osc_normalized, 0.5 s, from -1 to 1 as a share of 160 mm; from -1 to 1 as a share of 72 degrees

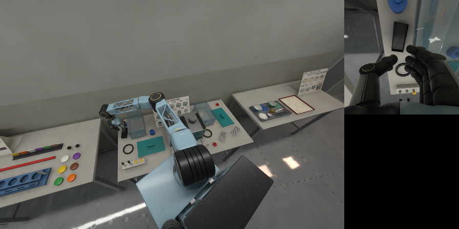R 815 176 152, -5 -7 -100, -42 -90 9, 19, tips 0 -22 176, 30 20 178, 0 20 178, -30 20 178. Base. Camera 0 156 1157, 49 -39 -78, -62 -79 0

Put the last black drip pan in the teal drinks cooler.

[0.234, 0.060, -0.377, 0.006, 0.001, -0.088, 0.75, 0.000, 0.000, 0.000, 0.000, 0.000, 0.000, 0.000, 0.000, 0.000, 0.000, 0.000, 0.000, 0.000, 0.000, 0.000]
